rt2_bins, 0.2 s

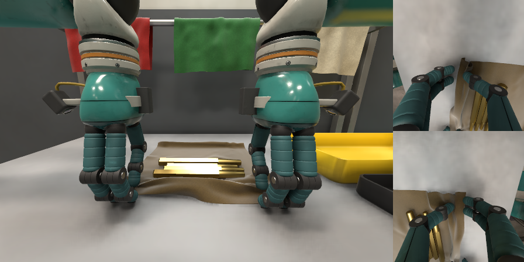R 363 -98 17, -1 1 -100, -100 0 1, 16, tips 0 -17 145, 12 16 147, -12 16 147. L 372 98 18, 0 -1 -100, 100 -1 0, 15, tips 0 17 145, 12 -15 147, -12 -16 147. Base. Head 0 13. Camera 193 0 135, 98 0 -22, 0 -100 0

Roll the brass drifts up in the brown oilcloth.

0 130 128 128 128 128 128 238 128 130 128 128 126 128 128 126 128 131 128 128 128 128 128 239 128 126 128 128 130 128 128 130 128 128 128 128 128 128
